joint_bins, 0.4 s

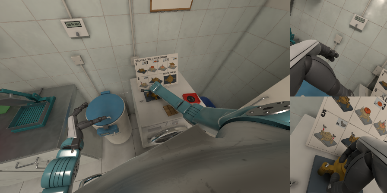R joints 24 20 -23 69 -2 -53 60, 558 -309 91, 14 10 -98, 83 -55 6, 16, tips 17 25 106, 17 68 107, 6 43 74. L joints -17 14 -23 136 -13 -36 90, 388 79 334, 54 -77 -33, -84 -54 -12, 96, tips 15 12 123, 21 -106 124, 4 -106 125. Torso joints 524. Base. Camera 86 -33 725, 56 -27 -78, -44 -90 0

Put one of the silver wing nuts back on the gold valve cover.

134 124 104 119 138 138 90 46 128 128 128 128 128 128 128 128 128 128 128 128 128 128 128 128 255 128 128 128 128 128 128 128 128 128 128 128 128 128
